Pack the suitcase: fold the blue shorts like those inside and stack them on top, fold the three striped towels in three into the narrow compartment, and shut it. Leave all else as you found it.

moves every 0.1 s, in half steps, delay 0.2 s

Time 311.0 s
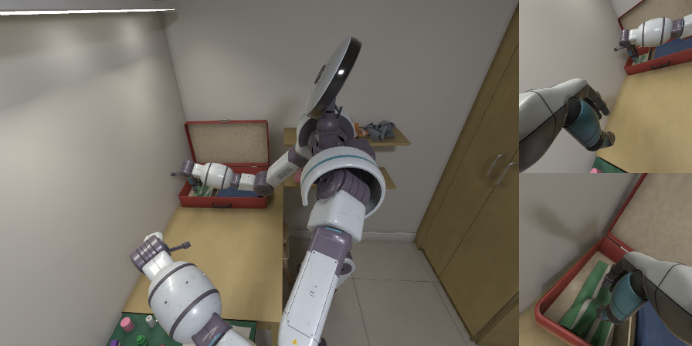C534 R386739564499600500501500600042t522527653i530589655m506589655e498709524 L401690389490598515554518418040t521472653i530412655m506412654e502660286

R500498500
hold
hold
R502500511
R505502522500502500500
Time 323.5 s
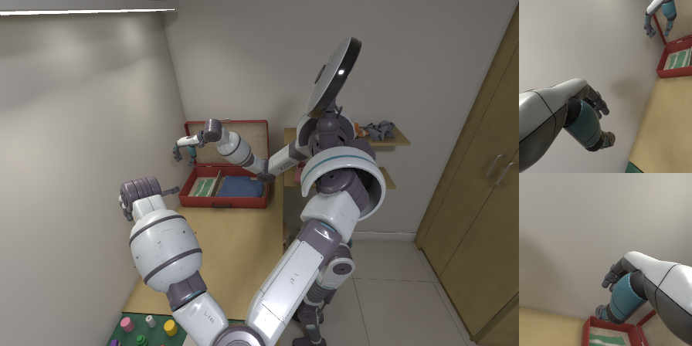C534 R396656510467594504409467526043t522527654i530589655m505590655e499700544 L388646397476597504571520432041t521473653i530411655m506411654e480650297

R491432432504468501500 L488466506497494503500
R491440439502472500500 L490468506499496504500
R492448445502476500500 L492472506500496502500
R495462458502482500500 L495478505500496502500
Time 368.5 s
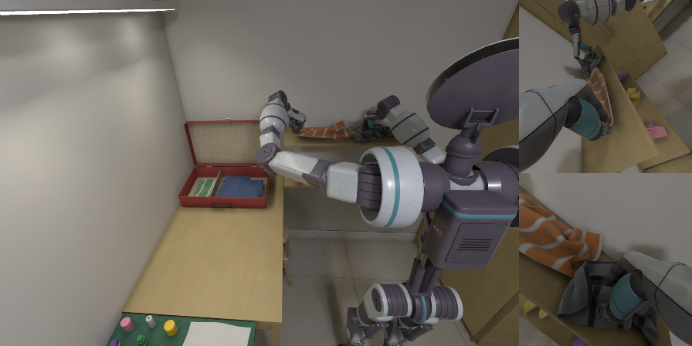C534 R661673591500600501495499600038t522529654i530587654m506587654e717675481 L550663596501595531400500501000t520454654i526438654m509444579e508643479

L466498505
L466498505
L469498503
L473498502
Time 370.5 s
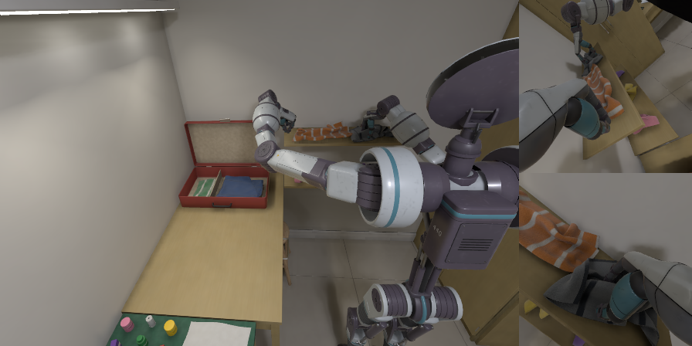C534 R661673591500600501495499600037t522529654i530587654m506587655e717675481 L537662597500595531400500501000t519449653i526435655m508447588e507640479

Lt502549499i505451498m498432549
Lt502534496i504475496
Lt502521495i503487496
Lm500484499
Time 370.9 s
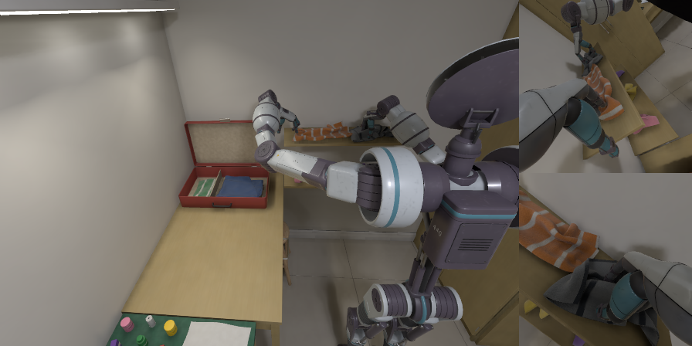C534 R661673591500600501495499600037t522529654i530587654m506587655e717675481 L537662597500595531400500501093t520499655i528379656m506392655e507640479

hold
Lt500501500i500496499
Lm500498500
Rm501502500 Lt500491502i500499500m500503500
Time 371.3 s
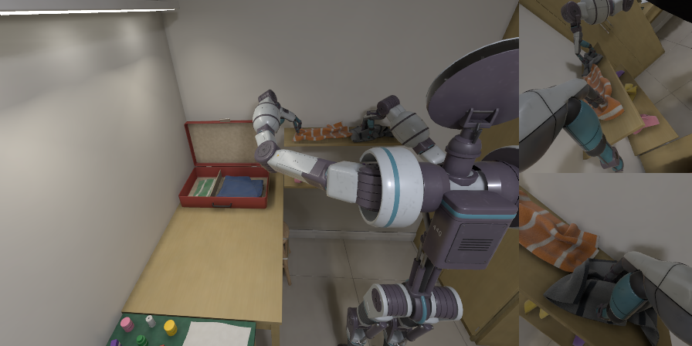C534 R661673591500600501495499600037t522529654i530587654m506587655e717675481 L537662597500595531400500501119t521514651i530375655m506371654e507640479

L504502499t500487501i500505500m500507500
L508502500498500500500t500486501i500509500m500510500
L510500500496498499500t500488500i500510500m500511500
Rm499501501 L513500499496498499500t500489500i500510500m500511500
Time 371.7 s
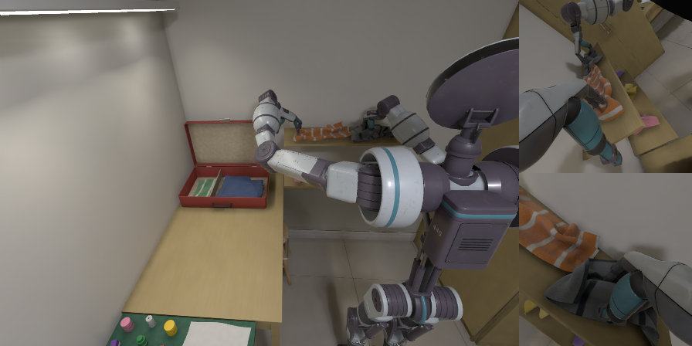C534 R661673591500600501495499600038t522529654i530587654m507587654e717675481 L538662597500595531400500501108t521504653i530377655m506375654e507640479

L515500497496500499500t500489500i500510500m500511500
L517502498494500499500t500489500i500511500m500511500
L516500500494500499500t500489500i500511500m500511500
L516502500494498499500t500490500i500511500m500511500
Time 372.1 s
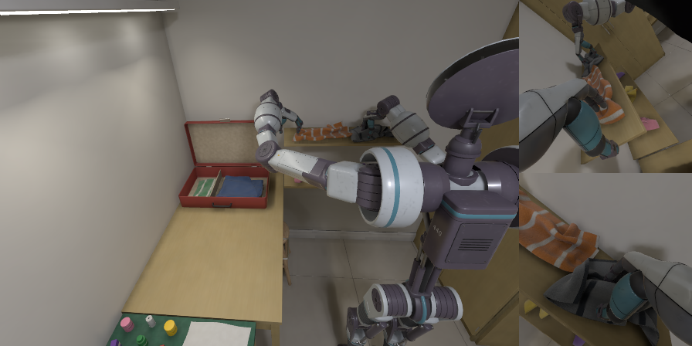C534 R661673591500600501495499600038t522529654i530587654m506587654e717675481 L540662596501596528400501500080t521490653i530390655m506388654e508640480

L516500500494498499500t500491500i500511500m500511500
L516502500494500499500t500492500i500511500m500511500
L516502500494500499500t500493500i500506500m500511500
L517502498494498499500t500499500i500505500m500505500
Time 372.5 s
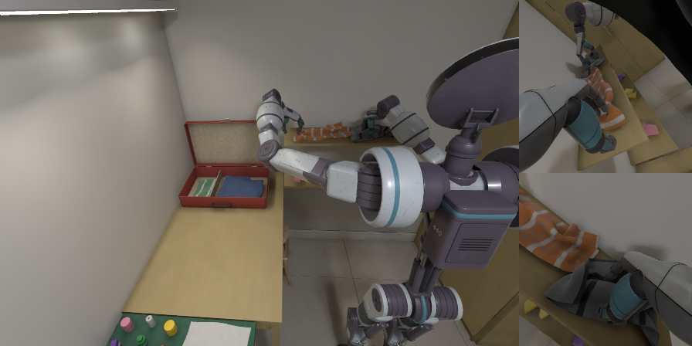C534 R661673591500600501495499600038t522529654i530587654m506587654e717675481 L545662596502597523400502499052t521477653i529405655m506404654e511640482

Rm500501501 L517502498495498497500t500498500i500504500m500504500
L515504499493498496500t500501500i500502500m500501500
L514504501490498498500t500494499i500505499m500503499
L516504502490498498500t500499500i500501500m500501500
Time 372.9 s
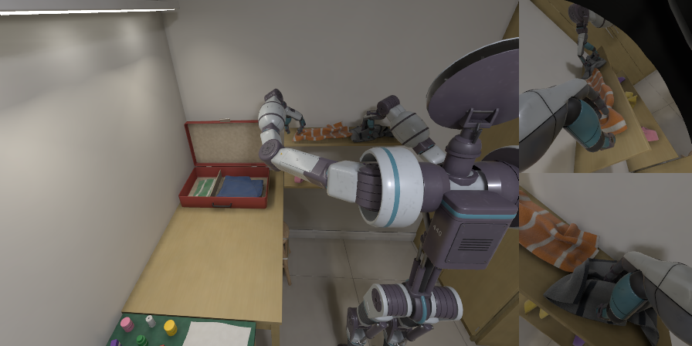C534 R661673591500600501495499600038t522529654i530587654m506587655e717675481 L548663595503598519400504498043t521474653i529411655m506411654e513640483

L514506501488498497500t500498500i500502500e512490511
L510508500488498497500t500501500i500498500e512490511
L504510501i500499500
Rm500502501 L500514502497500497500
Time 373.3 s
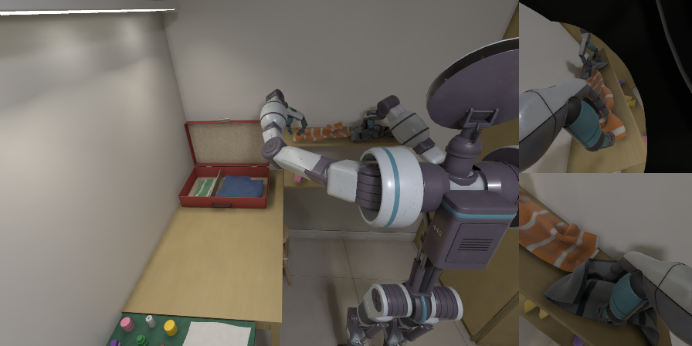C534 R661673591500600501495499600038t522529654i530587654m506587655e717675481 L551664595505599512400505496039t521472653i529413655m506412654e515639485

L498516502
L500516500500500500500
L502518500
L500516502
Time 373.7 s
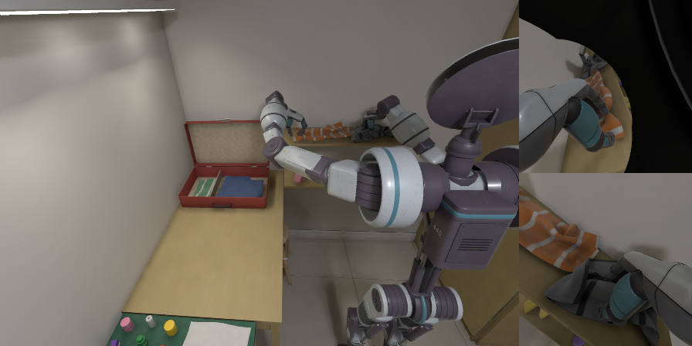C534 R661673591500600501495499600038t522529654i530587654m506587655e717675481 L551667595506599509400507496040t521472653i529412655m506412654e517639487

L500514502
L500512500
L500510500
Rm499502501 L500506500
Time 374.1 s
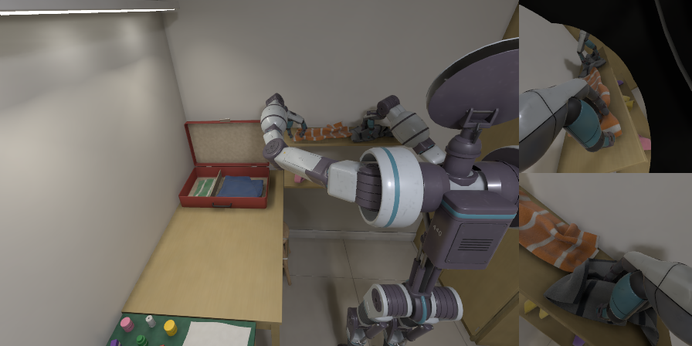C534 R661673591500600501495499600038t522529654i530587654m506587655e717675481 L551670595506599509400506496040t521472653i529412655m506412654e517641486

hold
L500502502
L500502502
hold
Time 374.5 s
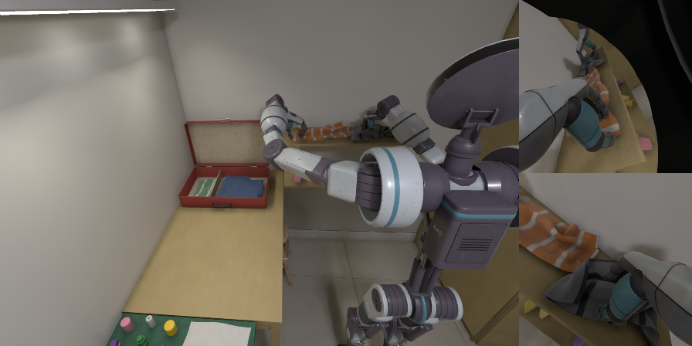C534 R661673591500600501495499600038t522529654i530587654m505587655e717675481 L551671595506599509400506496040t521472653i529412655m506412654e517642486

hold
L500504500
Rm500501500 L500508500
L500512502
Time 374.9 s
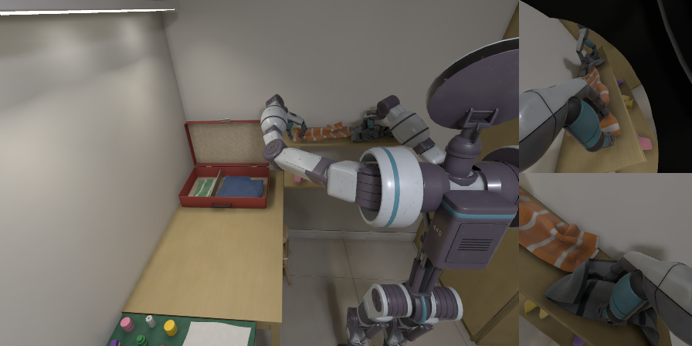C534 R661673591500600501495499600038t522529654i530587654m505587655e717675481 L551671595506599509400506496040t521472653i529412655m506412654e517642486

L502512502
Rm501501501 L502510502
L500508500
Li501500500
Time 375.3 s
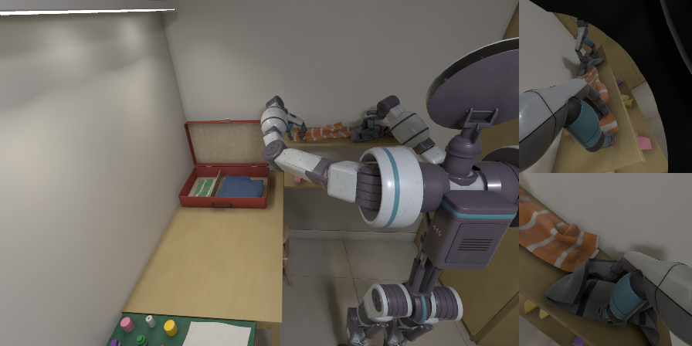C534 R661673591500600501495499600038t522529654i530587654m506587654e717675481 L551674595506599509400506496040t521472653i529412654m506412654e517643486

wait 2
Rt500503500i500498500m499498500 Lt501498500i500502500m500502500
Rt500506500i500495500m499495500 L500506502t500496500i500504500m500505500
hold
Rt500505500i500495500m500495500 Li500505500m500505500
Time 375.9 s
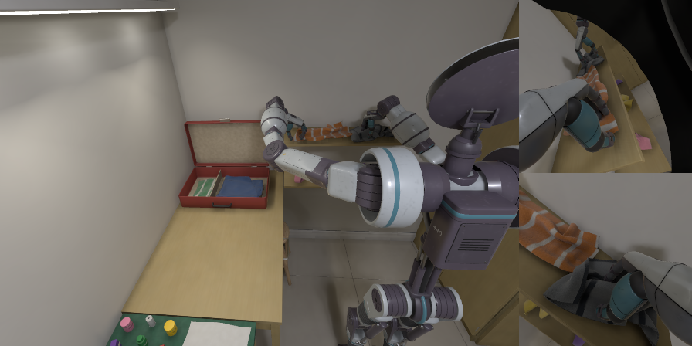C534 R661673591500600501495499600036t522530654i530586655m506587655e717675481 L551674595506599510400506496039t521472653i530412654m506413654e517643485

Rt500505500i500495500m500495500 L501506504t501496500i500505500m500505500
Rt500505500i500495500m500495500 Li500505500m500505500
Rt500505500i500495500m500495500 L500506502t500496500i500505500m500505500
Rt500505500i500495500m500495500 Lt500496500i500505500m500505500
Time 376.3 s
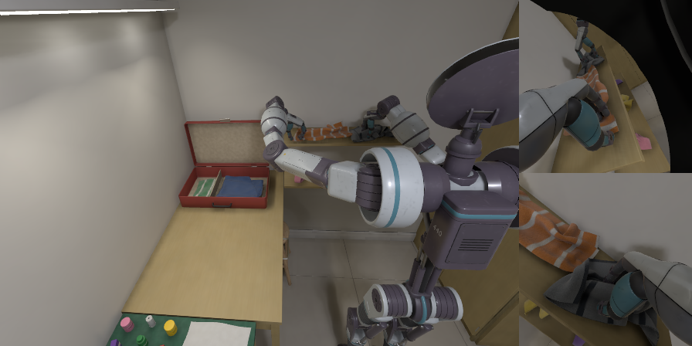C534 R661673591500600501495499600023t522537654i530579655m505581654e717675481 L551674595506599509400506496030t521469653i530417655m506419654e517643486

Rt499505500i500495500m500495500 Lt500496500i500506500m500505500
Rt499505499i500495500m500495500 Lt500496500i500506500m500505500
Rt499506499i500495500m500495500 L498506502t500496500i500506500m500505500
Rt500506500i500495500m500495500 Lt500496500i500507499m500505500
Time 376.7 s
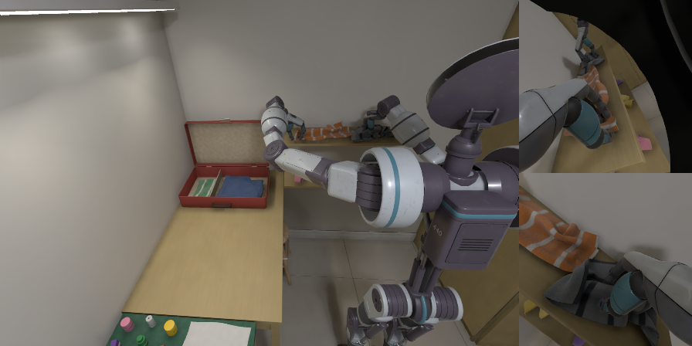C534 R661673591500600501495499600012t522542654i530573655m505576654e717675481 L551674595506599509400507496021t521465653i530421655m506425655e517643486

Ri500494500m501500500 Lt500496500i500502499m500505500
Rt500505500i500494500 Lt500496500m500506500
Rt500502499i500493499 Lt500495500m500506500
Ri499492499 Lt500494500m500506499
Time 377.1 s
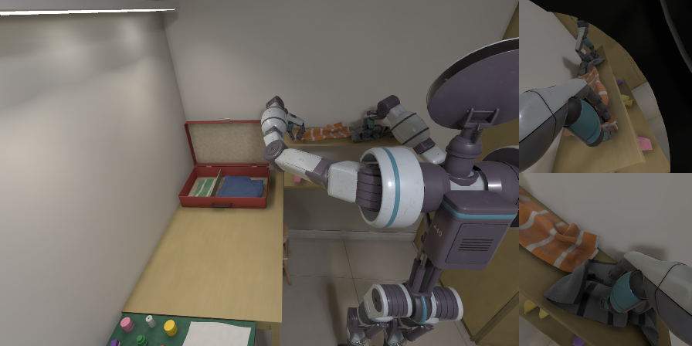C534 R661673591500600501495499600006t522545654i530570655m505574655e717675481 L551674595506599509400507496013t521461653i530426655m506430655e517643486

Rt501512496i499492497m500496499 Lt500494500i500499500m500507499
Rt502524492i499487494m500493497 Lt500493499
Rt503533487i499482491m500490496 Lt500492499m500502499
Rt503532488 Lt501490497i500504499m501504497
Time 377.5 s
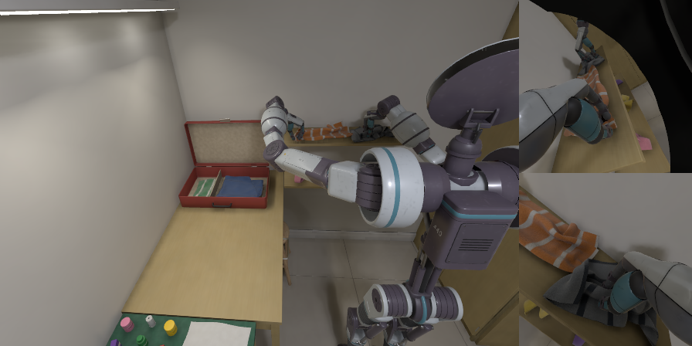C534 R661673591500600501495499600006t521544654i530566655m506574654e717675481 L551674595506599509400507496008t521458654i530425654m505435656e517643486

Lt502481494i500510497m501508496
Lt503472489i499517494m501512494
Lt503472489
Lt504472489m501512494
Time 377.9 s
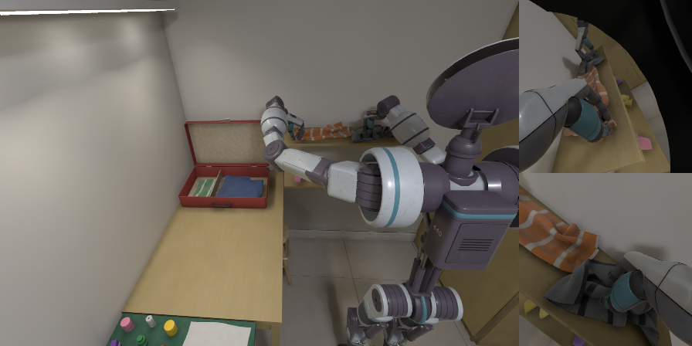C534 R661673591500600501495499600000t522548654i531568655m506569652e717675481 L551674595506599510400507496004t521455654i530426654m506435655e517643486

L499506504
hold
hold
L499506504
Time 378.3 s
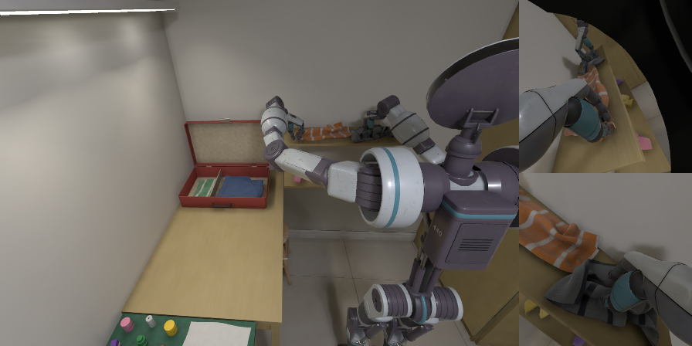C534 R661673591500600501495499600000t522548654i531568655m506569652e717675481 L551674595506599509400507496003t520455653i529428653m505435655e517643486

hold
R500504502
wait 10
R500500502 L502500502502500502500
R499496504 L502494502503500503500
R499488504 L502486502505500505500
R501482504i498479491 L502480502507498506500
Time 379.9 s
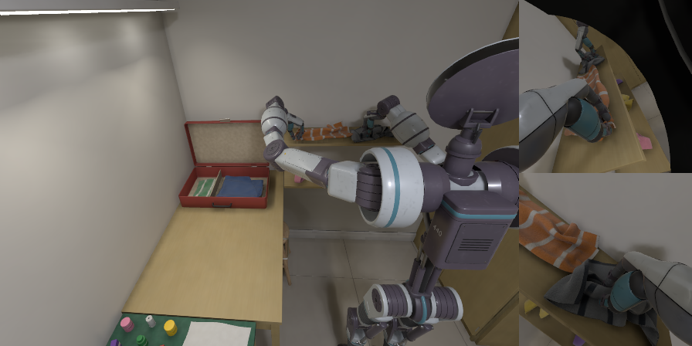C534 R661673591500600501495499600000t522548654i531568655m506569652e717675481 L551673595505599510400506496003t520455653i529428653m505435655e517643486

R501478504 L502476500509498506500
R502482502 L500478498507500506500
R500488502 L500486498505500503500
R500494502 L502492500503500503500
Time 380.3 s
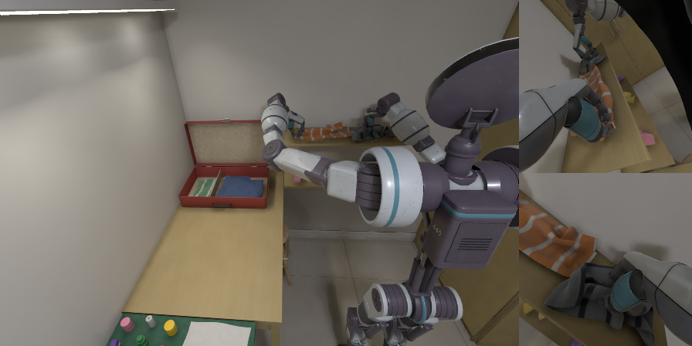C534 R661669592500600501495499600000t521548654i529568655m506569652e716672483 L551669596501599516400501495003t520455653i529429653m505435656e514642484

R500498502
hold
hold
hold
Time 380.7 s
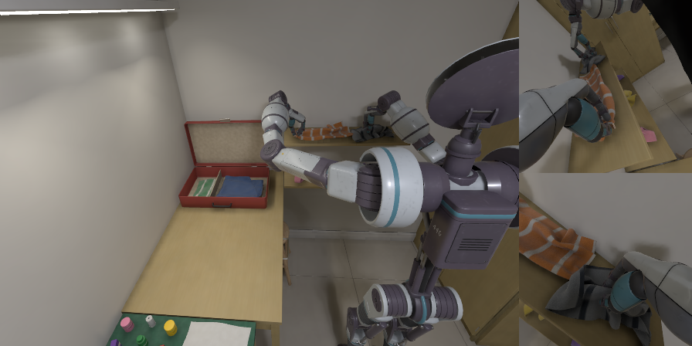C534 R661667592500600501495499600000t521548654i529568655m506569652e716671483 L551667596499598518400500495003t520455653i529429653m505435656e514641484

hold
hold
R500504500
hold
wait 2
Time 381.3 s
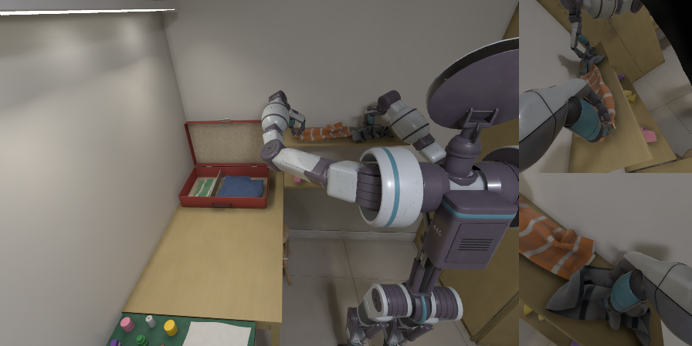C534 R661667592500600501495499600000t521548654i529568655m506569652e716671483 L551667596499598518400500495003t520455653i529429653m505435656e514641484

R506502499
R510502500
R518502502
R522500503
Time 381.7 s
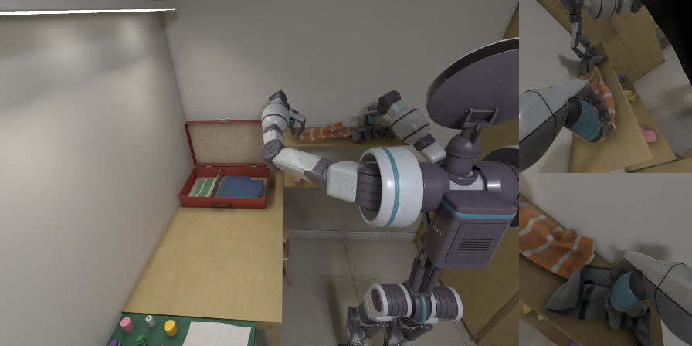C534 R662667592500600501495499600000t521548654i529568655m506569652e716671483 L551667596499598518400500495003t520455653i529429653m505435656e514641484

R524500501 L500500500
R524502501
R520502500
R512502501
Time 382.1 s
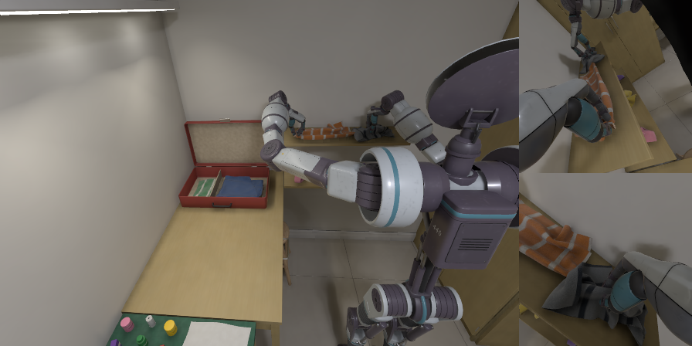C534 R667667593500600501495499600000t521548654i529568655m506569652e720672482 L551667596499598518400500495003t520455653i529429653m505435656e514641484

R504500501
hold
R500500500
hold
hold
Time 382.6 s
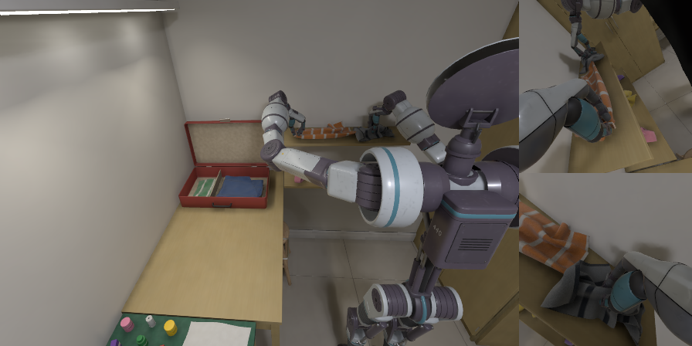C534 R668667593500600501495499600000t521548654i529568655m506569652e720672482 L551667596499598518400500495003t520455653i529429653m505435656e514641484

hold
R508500500
R515500499
R519500498
R517502498
R513502499 Lm501513494
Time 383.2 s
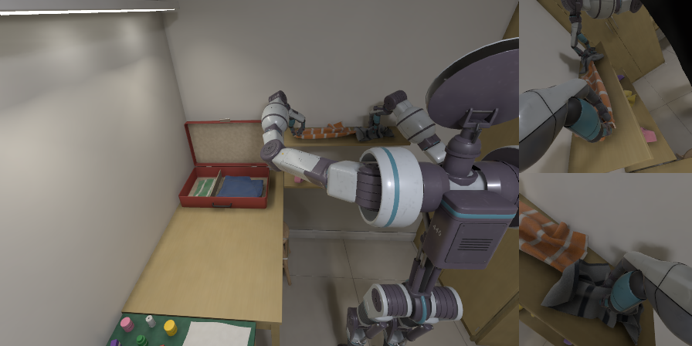C534 R670667593500600501495499600000t521548654i529568655m506569652e722672481 L551667596499598518400500496003t520455653i529429653m505435656e514641484

R506500499
hold
Li500513495
hold
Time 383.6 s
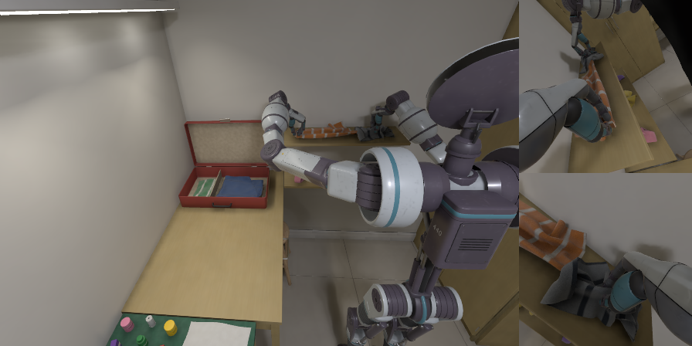C534 R672667592500600501495499600000t521548654i529568655m506569652e723672481 L552667596499598518400500496003t520455653i529429653m505434656e514641484

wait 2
R510500500
R516500500
R521500499
R519500498
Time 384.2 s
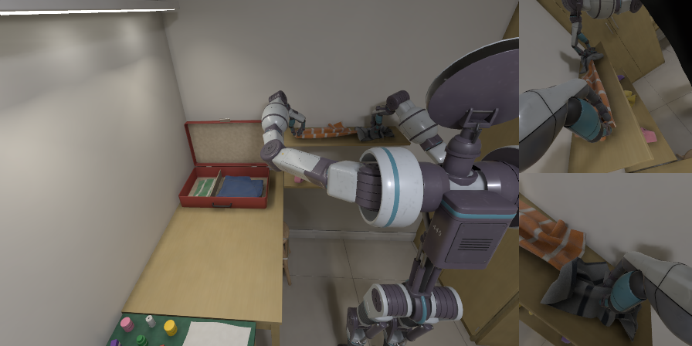C534 R673667592500600501495499600000t521548654i529568655m506569652e723672480 L551667596499598518400500496002t520454653i529429653m504434656e514641484

R515500499
hold
hold
hold
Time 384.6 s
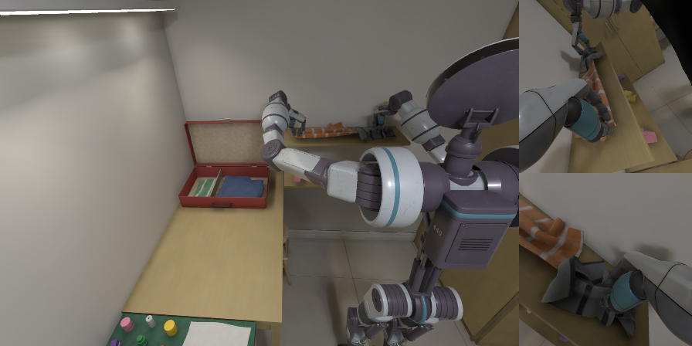C534 R675667592500600501495499600000t521548654i529568655m506569652e725672480 L552667596500598518400500496002t520454653i529429653m504434656e514641484

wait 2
R512500501e511494498
R518500500
R523500499
R523502497
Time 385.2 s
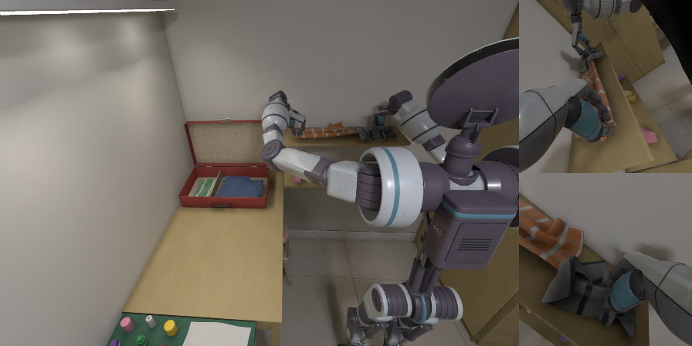C534 R676667592500600501495499600000t521548654i529568655m506569652e726672479 L552667596500598518400500496002t520454653i529429653m504434657e514641484

Lt504473489
R510498500
hold
hold
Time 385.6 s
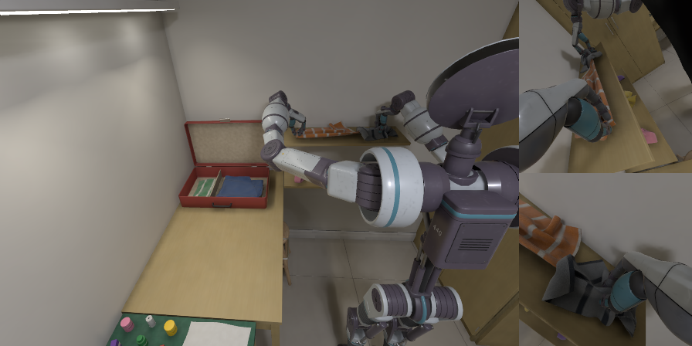C534 R679667592500600501495499600000t521548654i529568655m506569652e727672479 L552667596500598518400501496003t520453653i529428653m504433657e514641484

R515500499
R521500499
R523500499
R521500499
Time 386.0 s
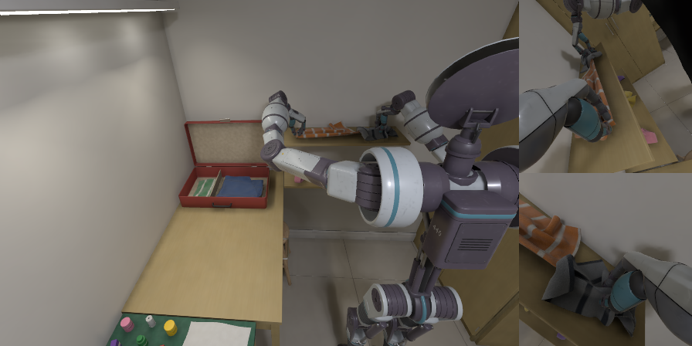C534 R680667592500600501495499600000t521548654i529568655m506569652e728672478 L552667596500598518400501496003t521453653i529427654m504433657e514641484

R516500500
hold
hold
hold
